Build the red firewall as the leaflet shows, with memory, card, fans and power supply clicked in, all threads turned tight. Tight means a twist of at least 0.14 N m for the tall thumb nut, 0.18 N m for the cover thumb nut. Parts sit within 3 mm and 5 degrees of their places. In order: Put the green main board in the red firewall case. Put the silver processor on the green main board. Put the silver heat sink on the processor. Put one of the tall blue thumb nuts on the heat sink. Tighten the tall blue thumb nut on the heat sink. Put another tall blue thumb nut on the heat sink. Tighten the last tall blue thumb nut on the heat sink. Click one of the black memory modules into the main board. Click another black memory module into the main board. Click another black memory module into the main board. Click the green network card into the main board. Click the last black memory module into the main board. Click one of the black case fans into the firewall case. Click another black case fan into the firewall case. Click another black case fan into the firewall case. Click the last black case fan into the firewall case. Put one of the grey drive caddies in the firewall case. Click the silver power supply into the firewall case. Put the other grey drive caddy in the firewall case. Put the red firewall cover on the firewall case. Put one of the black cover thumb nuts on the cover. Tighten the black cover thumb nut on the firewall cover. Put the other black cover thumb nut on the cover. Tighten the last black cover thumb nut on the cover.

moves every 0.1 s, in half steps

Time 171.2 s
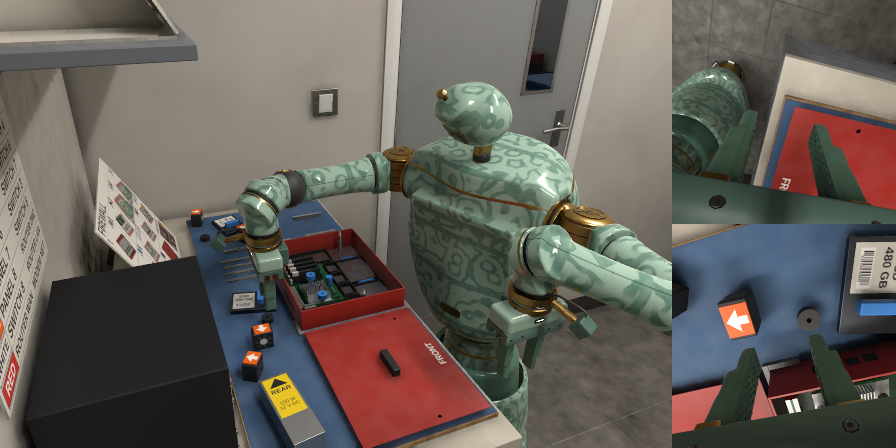C527 R465653456503600500466501594042e471620524 L573645404500600501408500461044e641613393

R488518438
R495528468
R496526490
hold
hold
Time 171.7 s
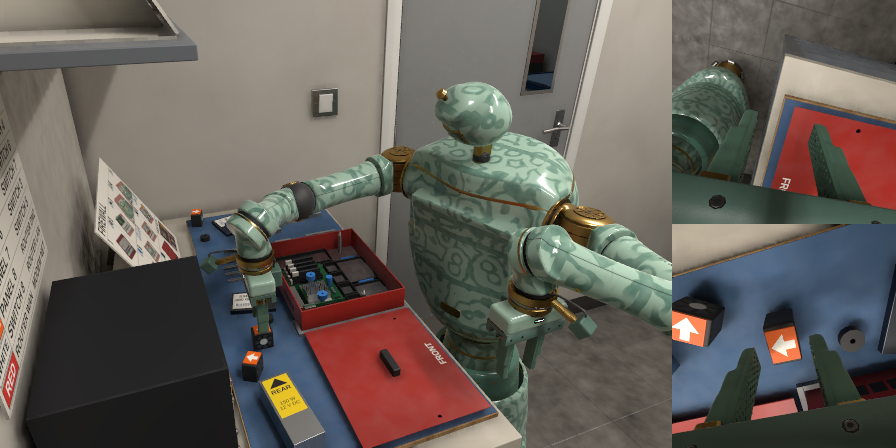C527 R463658447502600500466501594042e476623515 L573645404500600501408500461044e641613393

R500500500
hold
hold
hold
R502508502
